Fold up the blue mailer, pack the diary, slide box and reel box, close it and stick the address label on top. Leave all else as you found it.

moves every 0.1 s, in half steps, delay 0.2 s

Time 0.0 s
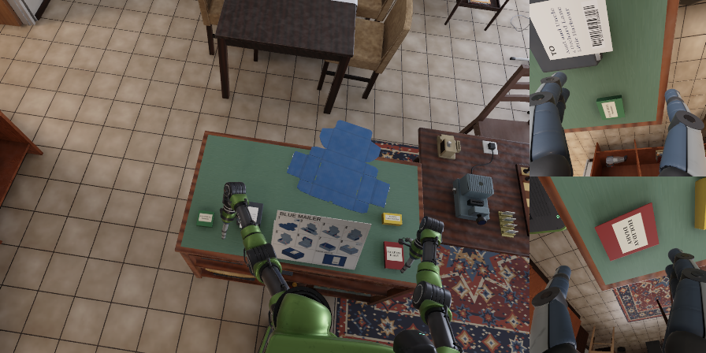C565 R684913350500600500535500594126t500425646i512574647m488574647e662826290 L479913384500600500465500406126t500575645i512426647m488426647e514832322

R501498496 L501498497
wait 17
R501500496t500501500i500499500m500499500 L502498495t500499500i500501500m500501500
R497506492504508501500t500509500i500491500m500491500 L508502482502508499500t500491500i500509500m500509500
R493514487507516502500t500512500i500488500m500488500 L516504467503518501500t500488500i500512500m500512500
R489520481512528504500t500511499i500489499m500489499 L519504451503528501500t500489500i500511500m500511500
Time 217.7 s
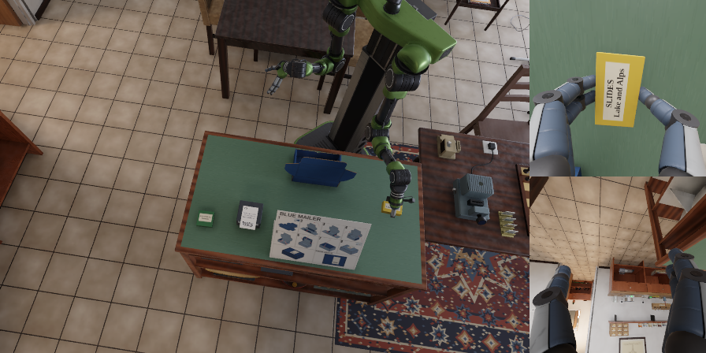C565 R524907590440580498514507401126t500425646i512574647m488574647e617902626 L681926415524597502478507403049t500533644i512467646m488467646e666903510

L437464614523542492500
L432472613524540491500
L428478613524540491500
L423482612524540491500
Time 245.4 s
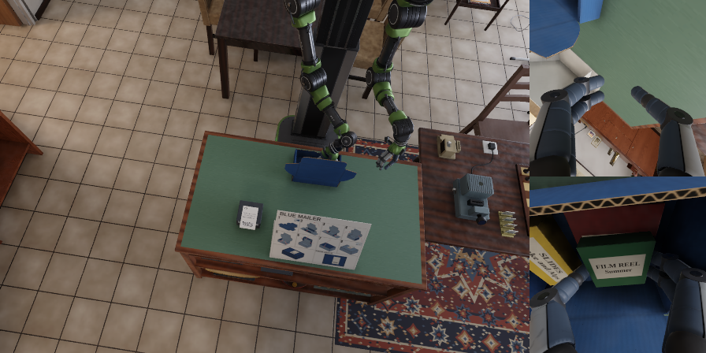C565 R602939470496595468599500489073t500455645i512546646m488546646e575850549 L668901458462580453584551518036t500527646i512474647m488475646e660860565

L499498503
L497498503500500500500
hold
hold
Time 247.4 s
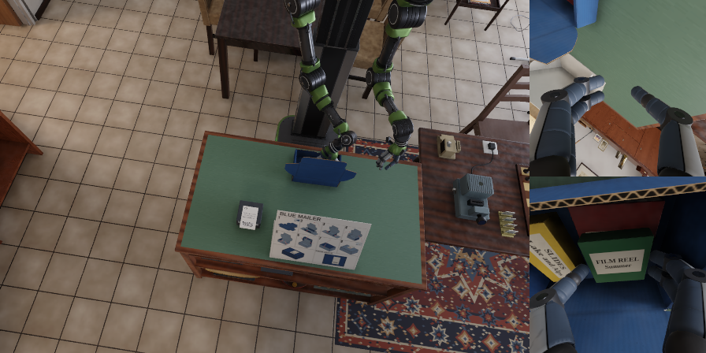C565 R601935470496595468599500489082t500451645i512550646m488550647e573852552 L668901457462580454586549515036t500527646i512474647m488475646e660860565

R494434502i500499500
R494456502
R496478501
hold
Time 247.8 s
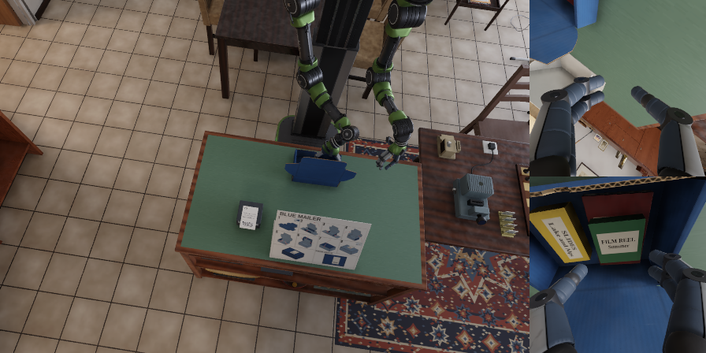C565 R601924470497595468599500489083t500449645i512549647m488550647e570854555 L668901458462580454586549515036t500527646i512474647m488475646e660860565

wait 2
R499498503
R491490499498496501500t500509500i500491500m500491500 L492498503499504498500
R477474495498488501500t500513500i500488500m500488500 L485496501496512495500
R456452495497476499500t500512500i500488500m500488500 L476494498492522490500
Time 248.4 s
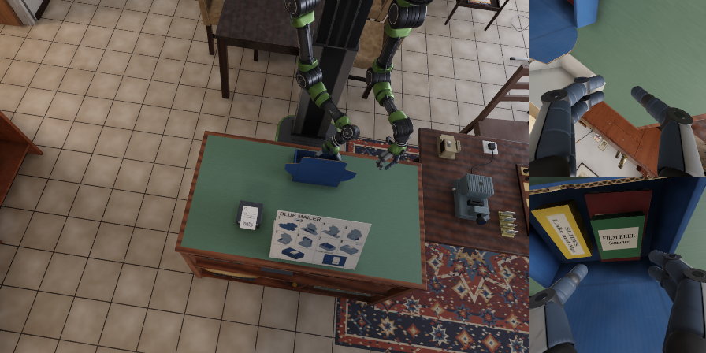C565 R601923470496595468599500489082t500450645i512549647m488549647e570854555 L668901458462580454586549515036t500527646i512474647m488475646e660860565

R435430496497466499500t500512500i500488500m500488500 L469492496487530488500
R415416500499460496500t500512500i500488500m500488500 L465490498485536486500
R405408506500456494500t500502500i500498500m500498500 L465490498484540485500
R397406514500454494500t500508498i500494499m500494499 L470490498483542483500
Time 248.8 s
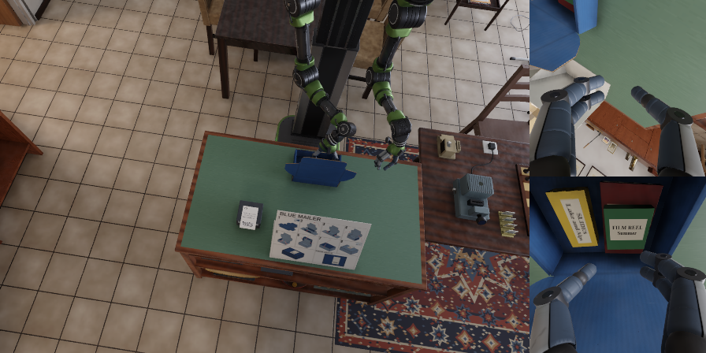C565 R595916469500594467600500500055t500463645i512536647m488536647e565856560 L665900457461580455589546504036t500527646i512474647m488475646e660860566

R394408519500454494500t500501500i500499500m500499500 L471490497483544483500
R394416519497454492500t500507499i500494499m500494499 L471490497483544483500
R396424518495454493500t500501501i500498500m500498500 L473490497483542483500
R400440512490454495500t500504500i500496500m500496500 L473490497483542483500
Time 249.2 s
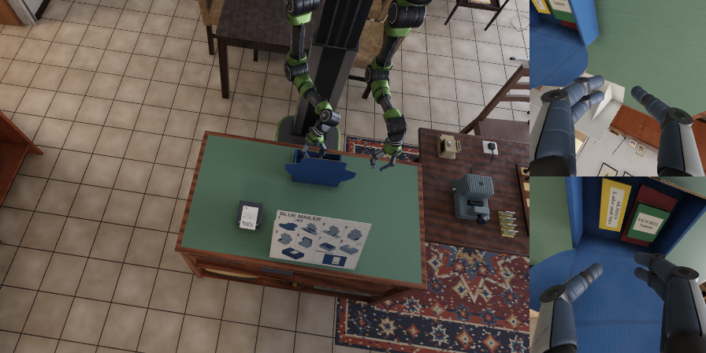C565 R576899471515594470595495530040t500472645i512529646m488529646e553860574 L659898456457580459590535474036t500527646i512474647m488475646e659860569

R408456505487456498500t500510497i500491498m500491498 L474490499484542485500
R418472497484456502500t500499500i500500501m500499500 L474490499484542485500
R429486491482458502500i500502501m500502501 L474488499484542485500
R437496484480458503500t500494502 L474488499483542483500
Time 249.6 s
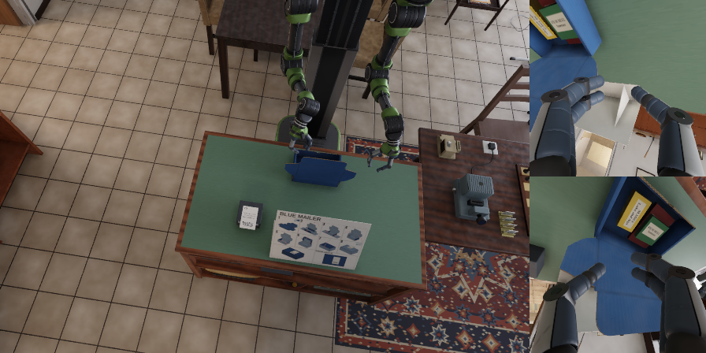C565 R560889473526592471583494555026t500479644i512522645m488522645e550860582 L654897456455581462583522449036t500527646i512474647m488475646e659860571

R445504482479458506500 L474488499483542483500
R450508478479460506500 L474488499483542483500
R456512478479462507500 L473486497484542485500
R462514477481466507500 L471486497484542485500
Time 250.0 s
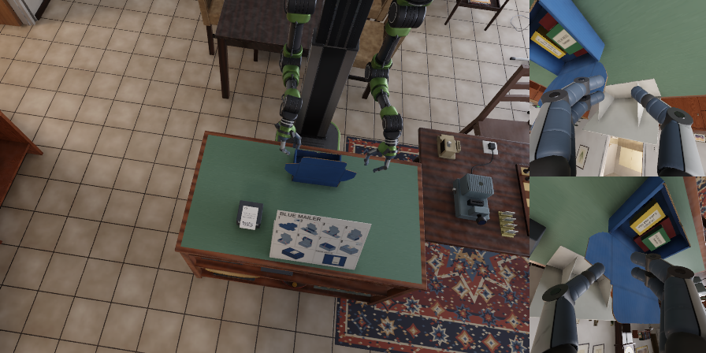C565 R550888470531589468569501572035t500473645i512525647m488526647e550860584 L650895455455582466571510431036t500527646i512474647m488475646e659860572

R469516479483468506500 L471486497484542485500
R480522480485474505500 L471486497484542485500
R491528480489482504500 L471488497484540485500
R503538480492490503500 L471490497485538486500
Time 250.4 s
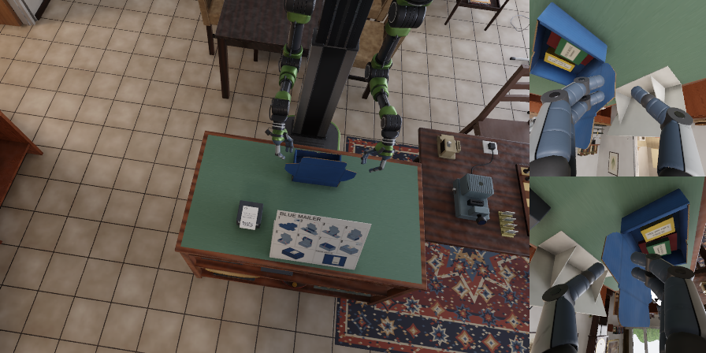C565 R543891465536587466549513586035t500473645i512526647m488526647e550860583 L644893454455584470549495413036t500527646i512474647m488475646e659860572

R514546480496494501500 L469494496487534488500
R520552480 L468504494490530489500
R522552479 L467518491491522493500
R523550481 L466534489494516496500
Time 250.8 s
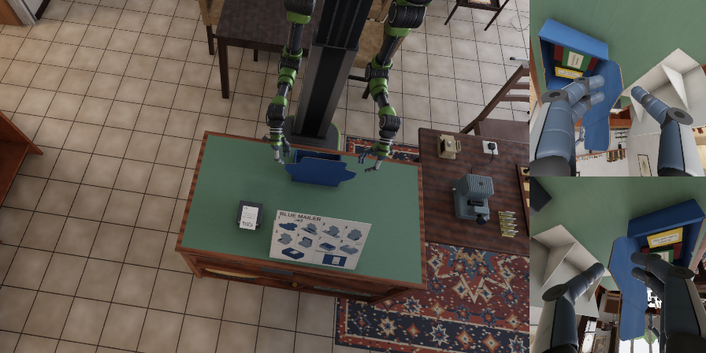C565 R543897462537586465544518588035t500473645i512526647m488526647e549860581 L640892454456585472530485406036t500527646i512474647m488475646e659860571

R522546484 L467546486
R517536488 L469550485
L472554487
L472552487
